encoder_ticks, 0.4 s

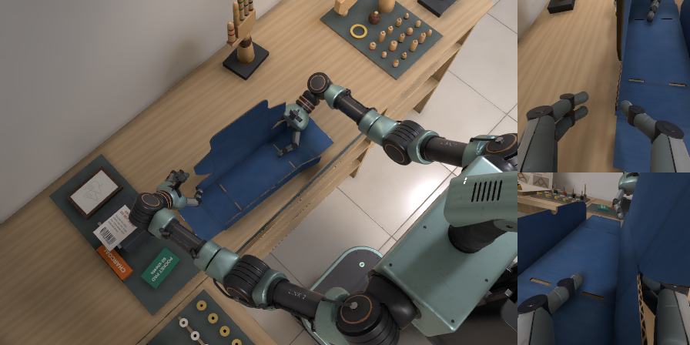R joints 36 2 46 67 -88 -22, 591 -42 23, 0 91 -41, 97 10 22, 59, tips 0 -38 145, 12 38 146, -12 38 146. L joints 46 15 47 52 -91 -9, 659 229 52, 15 -65 -74, -99 -5 -15, 44, tips 0 31 145, 12 -29 147, -12 -30 147. Torso joints 682. Base. Camera 158 432 1402, 27 -26 -93, -71 -71 -1
2460,2070,2571,2816,1044,1800,59,0,-38,145,12,38,146,-12,38,146,2569,2216,2578,2642,1017,1946,44,0,31,145,12,-29,147,-12,-30,147,682,0,0,2048

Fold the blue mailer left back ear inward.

2450,2069,2566,2804,1060,1772,68,0,-49,146,12,35,146,-12,38,147,2471,2214,2685,2768,979,1991,38,0,27,144,12,-26,146,-12,-26,146,681,0,0,2048
